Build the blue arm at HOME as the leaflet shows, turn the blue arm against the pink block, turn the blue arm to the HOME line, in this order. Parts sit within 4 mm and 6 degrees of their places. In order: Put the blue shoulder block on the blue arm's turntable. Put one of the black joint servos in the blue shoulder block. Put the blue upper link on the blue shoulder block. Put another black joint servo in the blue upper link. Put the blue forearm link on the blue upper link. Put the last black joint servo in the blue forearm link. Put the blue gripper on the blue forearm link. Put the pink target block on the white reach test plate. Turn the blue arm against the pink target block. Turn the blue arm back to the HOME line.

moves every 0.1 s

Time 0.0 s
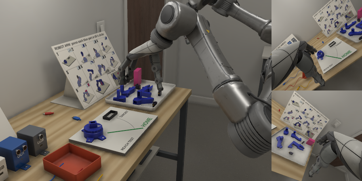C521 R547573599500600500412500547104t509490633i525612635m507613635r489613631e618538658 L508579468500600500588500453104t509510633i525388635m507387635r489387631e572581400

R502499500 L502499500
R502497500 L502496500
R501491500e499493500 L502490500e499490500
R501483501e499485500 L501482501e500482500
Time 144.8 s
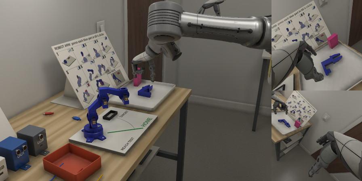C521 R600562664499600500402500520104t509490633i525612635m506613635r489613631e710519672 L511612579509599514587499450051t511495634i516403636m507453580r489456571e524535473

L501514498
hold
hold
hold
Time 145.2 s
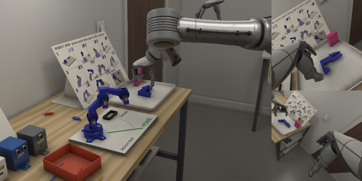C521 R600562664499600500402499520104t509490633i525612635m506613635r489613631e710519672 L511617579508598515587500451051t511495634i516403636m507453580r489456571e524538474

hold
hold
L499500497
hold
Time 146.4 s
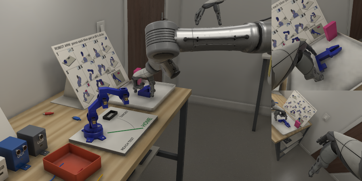C521 R600562664500600500402500520104t509490633i525612635m506613635r489613631e710519672 L511630580509599515587500450051t511495634i516403636m507453580r489456571e523548476

L501506499
L501501499
hold
Lt501498501i500501500
Lt501494501i500504500
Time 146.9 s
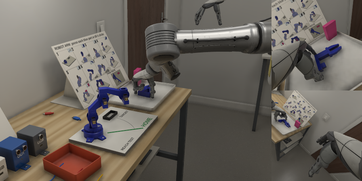C521 R600562664499600500402499520104t509490633i525612635m506613635r489613631e710519672 L511632580508599515587500451051t511495634i516403636m507453580r489456571e523549476

Lt501495500
Li500504500
Lt501498500i500504500
Lt501496500i500504500
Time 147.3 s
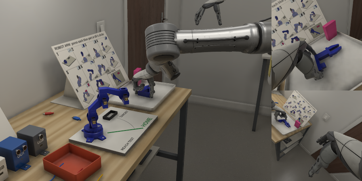C521 R600562664499600500402500520104t509490633i525612635m506613635r489613631e710519672 L511632580508598515587500450044t512490634i516407636m507453580r489456571e523549476

Li500504500
Li500504500
Lt500494500i500508500r500500499
Lt501477497i502524497m500500497r500500497
Lt503462492i504538491
Lt503458489i504541488m500500496r500500497
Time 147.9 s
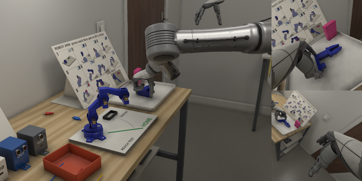C521 R600562664499600500402500520104t509490633i525612635m506613635r489613631e710519672 L511632580508598515587500451038t512487634i517412636m507453578r489456569e523549476

Lt504456488i504542487m500500497r500500497
Lt504457488m500500497r500500497
Lt504457488i507542488m500500497r500500497
Lt503457488m500500497r500500497
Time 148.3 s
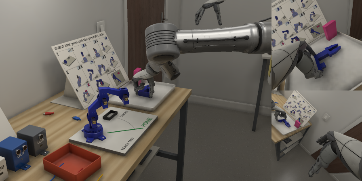C521 R600562664499600500402500520104t509490633i525612635m506613635r489613631e710519672 L511632580508598515587500450037t513486634i515412635m507453574r489456566e523549476

Lt503457488m500500497r500499497
Lt503458488i503543487m500500497r500499497
Lt503458488m500500497
Lt503458488m500499497r500499498
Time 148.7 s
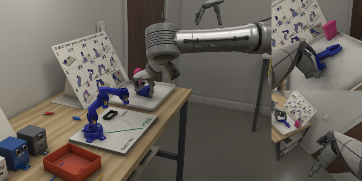C521 R600562664499600500402499520104t509490633i525612635m506613635r489613631e710519672 L511632580508599515587500450037t513486634i518412636m507453570r489455562e523549476

L500498499t503457488
L500492499t504457488r499499499
L500484499t504457488m500499499r499499499
L501474499t504457488
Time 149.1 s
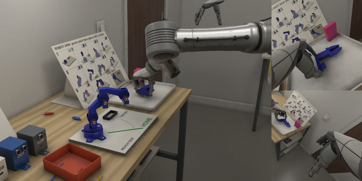C521 R600562664499600500402500520104t509490633i525612635m506613635r489613631e710519672 L511630580508599515587500450038t513486634i516412635m507452568r489454561e523547476

L501468498t504457488e501475499
L501470499t504457488
L500478499t503457488
L500489499t503457488
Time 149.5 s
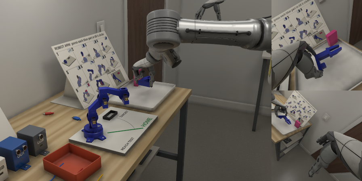C521 R600562664499600500402499520104t509490633i525612635m506613635r489613631e710519672 L511618580508598515587500450038t513486634i516412635m507451567r488454560e524539475

L500496498t503457488
Lt503457488
Lt503457488
L500498498500501500500t503457488
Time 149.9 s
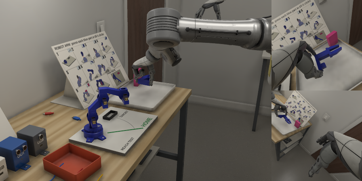C521 R600562664500600500402500520104t509490633i525612635m506613635r489613631e710519672 L511617580508599515587500450038t513486634i516412635m507451567r488454560e524538475

L500495494498504502500t503457488
L499492489496508504500t503457488
L499489484495512506500t503457488
L499487481494514507500t503457488
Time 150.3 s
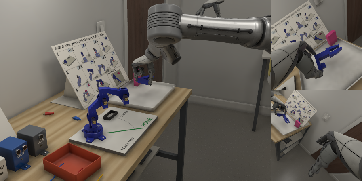C521 R600562664499600500402500520104t509490633i525612635m506613635r489613631e710519672 L510614576505599509581502441038t513486634i516412635m507451567r488454560e525534472

L499486479493516507500t503457488
L499485479493516507500t503457488
L499485479493516508500t503457488e507478487
L498485479493516508500t503457488
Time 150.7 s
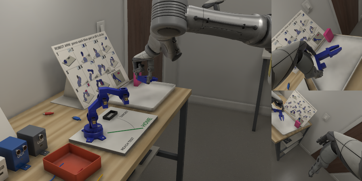C521 R600562664499600500402500520104t509490633i525612635m506613635r489613631e710519672 L509609568494600499565503424038t513486634i516412635m507451567r488454560e527526465

L498486478492516508500t503457488
L499487478493516508500t503457488
L500487478495516509500t503457488
L499488477497516510500t503457488
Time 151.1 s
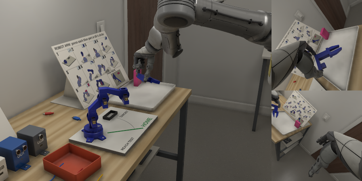C521 R600562664499600500402500520104t509490633i525612635m506613635r489613631e710519672 L508604560482598493548502412038t513486634i516412635m507451567r488454560e531519457

L499490476499516510500t503457488
L499492476501516511500t503457488
L499492476502516511500t503457488
L499492476502516511500t503457488
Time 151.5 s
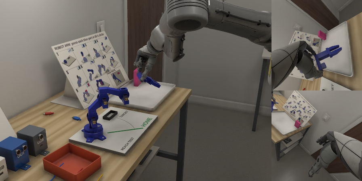C521 R600562664499600500402499520104t509490633i525612635m506613635r489613631e710519672 L507600550466594498525507403038t513486634i516412635m507451567r488453560e537520443

L499492476502515511500t502457488
L499493476502515511500t502457488
L499493476501516510500t502457488
L499492476501516510500t502457488
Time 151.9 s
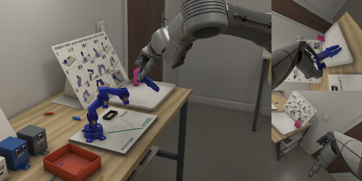C521 R600562664499600500402499520104t509490633i525612635m506613635r489613631e710519672 L506596540450586511498511401038t513486634i516412635m507451567r488453560e545522430

L498492476502516511500t502457488
L498493476502516511500t502457488
L498493476502515511500t502457488
L497493476502515511500t502457488
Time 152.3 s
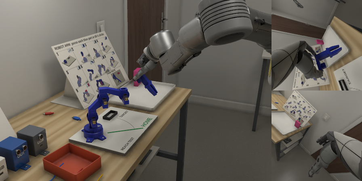C521 R600562664499600500402499520104t509490633i525612635m506613635r489613631e710519672 L505592531440576525473511404038t513486634i516412635m507451567r488453560e554524418

L497493476501516511500t502457488
L497493476501516510500t502457488
L497492477502516510500t502457488
L497492476502516511500t502457488
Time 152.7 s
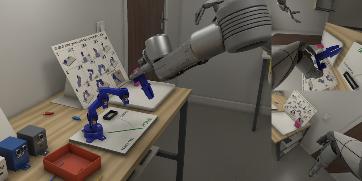C521 R600562664499600500402499520104t509490633i525612635m506613635r489613631e710519673 L503590523437567539453507412038t513486634i516412635m507451567r488453560e562526410

L497492476503515511500t502457488
L497492476504516510500t502457488
L496492477506516508500t502457488
L495492476507516507500t502457488
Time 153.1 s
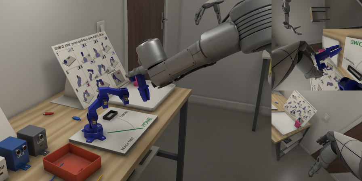C521 R600562664499600500402499520104t509490633i525612635m506613635r489613631e710519673 L502585512440554559431502428038t513486634i516412635m507451567r488453560e568525407

L495492476508516506500t502457488
L496491477509516506500t502457488
L496491477510516506500t502457488
L495492477509516505500t502457488
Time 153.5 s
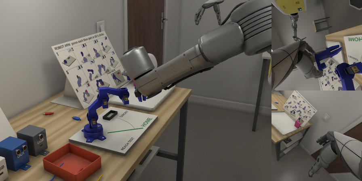C521 R600562664499600500402499520104t509490633i525612635m506613635r489613631e710519673 L501581503451539578416503446038t513486634i516412635m507451567r488453560e568525406

L495492478509516505500t502457488
L494493479509516505500t502457488
L493500481508515505500t501457488
L492508483507512504500t501457488
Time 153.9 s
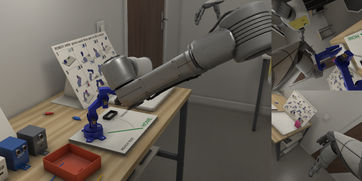C521 R600562664499600500402499520104t509490633i525612635m506613635r489613631e710519673 L499578495466527590406502465038t513486634i516412635m507451567r488453560e563530409

L493514490504507502500t501457488
L495516497t501457488
L498511500t501457488
Lt501457488
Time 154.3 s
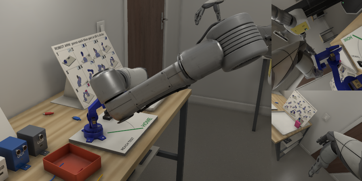C521 R599562664500600500402500520104t509490633i525612635m506613635r489613631e710519672 L497584491474521594404501473038t513486634i516412635m507451567r488453560e558535411

Lt501457488
L501499501t501457488
Lt501457488
Lt501457488
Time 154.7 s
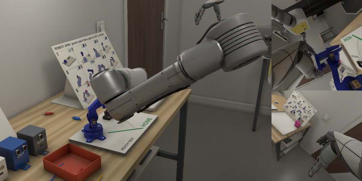C521 R600562664500600500402500520104t509490633i525612635m506613635r489613631e710519673 L497584491474522594404501473038t513486634i516412635m507451567r488453560e558535411

L501499501t501457488
L502499502t501457488
Lt501457488
Lt501457488
Lt501457488
Lt501457488
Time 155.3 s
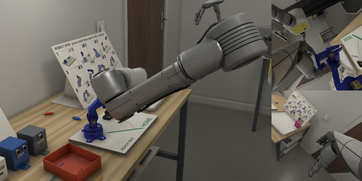C521 R600562664500600500402500520104t509490633i525612635m506613635r489613631e710519673 L497584492474522594404501473038t513486634i516412635m507451567r488453560e558535411

L501500499503500499500t501457488
L500501498508499497500t501457488
L500503498511499495500t501457488
L500503498513499494500t501457488
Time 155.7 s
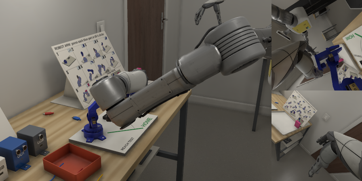C521 R600562664499600500402500520104t509490633i525612635m506613635r489613631e710519673 L496585491474514595404507472038t513486634i516412635m507451567r488453560e557538412

L500503499510499495500t501457488
L501503499505500497500t501457488
L501503500t501457488
L501502500t500457488
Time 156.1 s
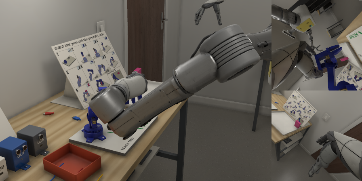C521 R600562664500600500402500520104t509490633i525612635m506613635r489613631e710519673 L496586491474506596405515473038t513486634i516412635m507451567r488453560e555542413

L501501499t500457488
L500500497t500457488
L499500496t500457488
L499500497t500457488
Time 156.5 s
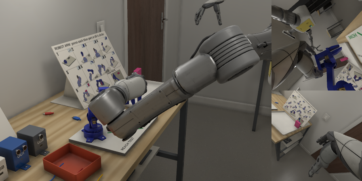C521 R600562664499600500402500520104t509490633i525612635m506613635r489613631e710519673 L496586490474506596405515473038t513486634i516412635m507451567r488453560e555542413

L500499498t500458488
L500499498t500458488
Lt500458488
Lt500458488
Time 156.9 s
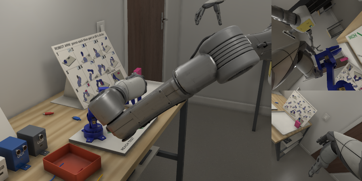C521 R600562664499600500402500520104t509490633i525612635m506613635r489613631e710519673 L496586490474506596405515473038t513486634i516412635m507451567r488453560e555542413

Lt500458488
L500500499499499501500t499458488
L499500500498499502500t499458488
L499500500496500502500t499459488
L500501501493500503500t499459488
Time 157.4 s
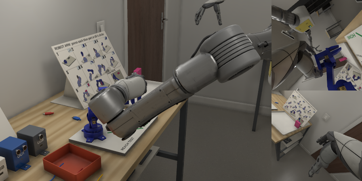C521 R600562664499600500402499520104t509490633i525612635m506613635r489613631e710519673 L496587490474508596405513473038t513485634i516411635m507451567r488453560e555542413

L500502501491499504500t499459488
L501502502491499504500t499460488
L501502502492500504500t499460489
L501503502493500503500t499460489i506546487
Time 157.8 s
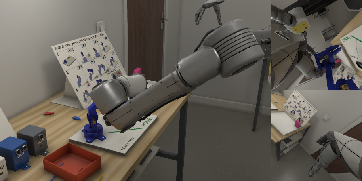C521 R600562664499600500402500520104t509490633i525612635m506613635r489613631e710519673 L496588491473518595404505471038t513485634i516411635m507451567r488453560e557539412

L502502502496500502500t499460489
Lt498460489
Lt499461489
Lt499461489i497545487
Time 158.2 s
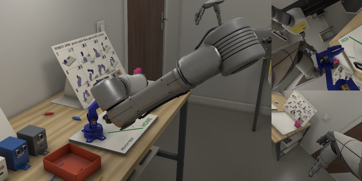C521 R600562664499600500402499520104t509490633i525612635m506613635r489613631e710519673 L496589492472521594404502471037t513484634i524411636m507451567r488453560e557538412

L500500500499500501500t500461489i497545486
Lt500461489
Lt500460489
Lt500460489
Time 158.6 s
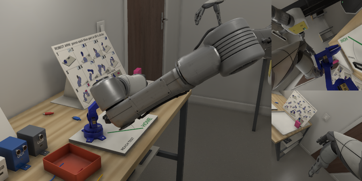C521 R599562664500600500402500520104t509490633i525612635m506613635r489613631e710519673 L496589492472522594404502471038t513485634i515411635m507451567r488453560e557538412

L502500500t500460489
L501501500500500499500t500459489
L501503500t500459488e495502504
L501503500501500499500t500459488e495502504
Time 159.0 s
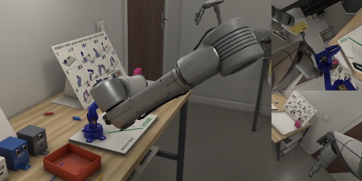C521 R600562664500600500402500520104t509490633i525612635m506613635r489613631e710519673 L496590492473522594404502472038t513485634i515411635m507451567r488453560e556538412

L501502500t500459488
L501501499500500499500t500459488
L501501499t499459488
Lt499459488
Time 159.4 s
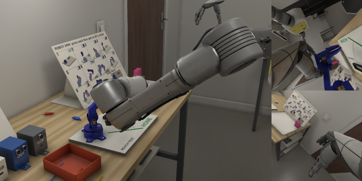C521 R600562664499600500402499520104t509490633i525612635m506613635r489613631e710519673 L496591492473522594404503472038t513485634i515411635m507451567r488453560e556538413

Lt499459488
L501500500500500500500t499459488
L501498500500500501500t499459488
L501497500500500501500t499459488
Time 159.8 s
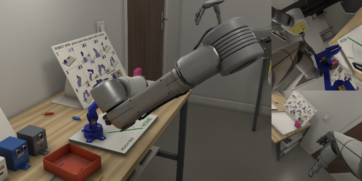C521 R600562664500600500402500520104t509490633i525612635m506613635r489613631e710519673 L496590492473522594404501472038t513486634i515411635m507451567r488453560e556538412

Lt499459488
Lt498459488
Lt498459488
Lt498459488
Lt498459488
Lt498459488
Lt498478497i503523497
Lt500500501i500501500
L501499500t500501500i500499500
Li499499500
Lt500500499
Li499500500
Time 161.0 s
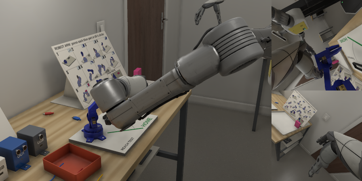C521 R600562664500600500402500520104t509490633i525612635m506613635r489613631e710519673 L496590492473522594404502472042t512488634i515409635m507451567r488453560e556538412

L503498496t499504500i500496500m500500501r500500501
L505497488t498509500i500492500m500501506r500502505
L507491479t498510500i501489500r501503507
L509483472t499506500i501495500m500500506r501503507
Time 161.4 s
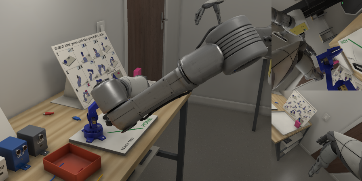C521 R600562664500600500402500520104t509490633i525612635m506613635r489613631e710519673 L497590489473522594404502472050t511494634i515403635m507452571r489455563e559536411

L510476479498496499500i501500500m500500506r500501506
L510475498495491497500m500501506r500500504
L508480516493486496500t501496500i500503500m500501505r500500503
L507489529493484495500t501492500i500505500
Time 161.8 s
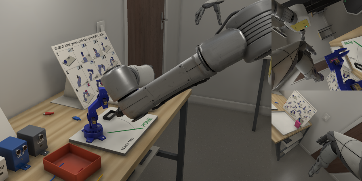C521 R600562664500600500402500520104t509490633i525612635m506613635r489613631e710519673 L500580485463528588408503460054t511497634i516401635m507453579r489457571e568527406

L506495534493483495500t502490500i500508500
L505497535492482495500t502489500i500510500
L504498536492482495500t502489500i500511500
L504498536492483495500t502490500i500511500
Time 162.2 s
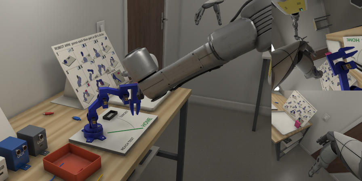C521 R600562664500600500402500520104t509490633i525612635m506613635r489613631e710519673 L501580499445541573422504438035t513484634i516412635m507453580r489457571e573522404

L505497537493483495500t500498500i500504500
L505498537493482494500t501486498i502516498m500500498r500499498
L504498537494482493500t500503500i500501500m499500500r500499500
L503498537496483492500t500500501i500502500m500500501
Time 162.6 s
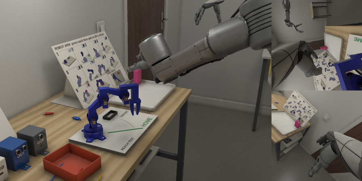C521 R600562664500600500402500520104t509490633i525612635m506613635r489613631e710519673 L501580513433553552440503420019t515474633i517425634m507453579r489456570e571523405

L503498537498483491500t499500500i499502500m500500501r500500501
L503497537499483491500t501483497i501517496m500500498r500500498
L503496538500483491500t500499500i499499500m499500500r500501500
L502495538501483491500m500500501e470491528
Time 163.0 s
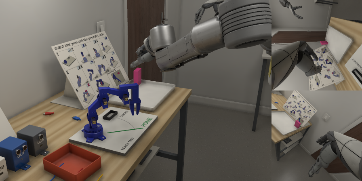C521 R600562664500600500402500520104t509490633i525612635m506613635r489613631e710519673 L502580528430563534462508408009t516468632i517432633m507453579r489456570e560523413

L502496537500483490500i499489502
L503499535499483490500r500500501
L503498536500483491500
L502499536500483490500
